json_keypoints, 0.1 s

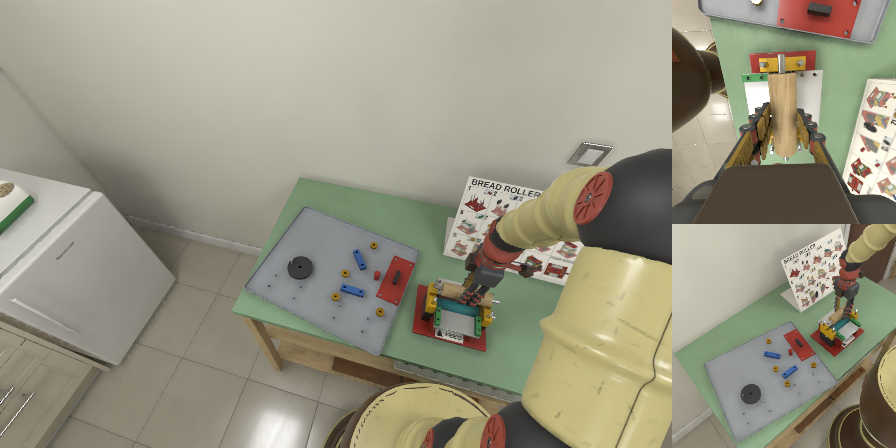R 408 -205 178, -1 0 -100, 94 -33 -1, 38. Base. Camera 50 185 974, 62 -4 -79, -6 -100 0
{"arm": {"points": [408.4, -204.9, 298.1, 380.3, -194.9, 178.2, 435.2, -214.2, 177.9]}, "base": [0.0, 0.0, 0.000]}

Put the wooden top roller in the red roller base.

{"arm": {"points": [408.8, -204.5, 270.3, 385.2, -196.2, 150.3, 431.6, -212.5, 150.2]}}
